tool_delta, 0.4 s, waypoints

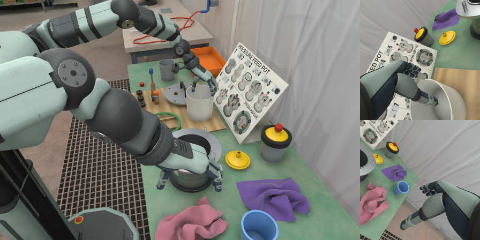R 3 363 267, -1 100 0, 99 1 15, 81, tips 13 -10 103, 18 89 104, 3 90 105, -11 90 102. L 82 554 864, 1 100 2, -93 0 36, 75, tips 13 5 105, 18 -83 106, 3 -83 105, -10 -84 102. Camera 719, -2 63 77, 100 3 0

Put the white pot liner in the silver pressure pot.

R499500500 L486512498500500500499t500500500i500500500m500500500r500500500
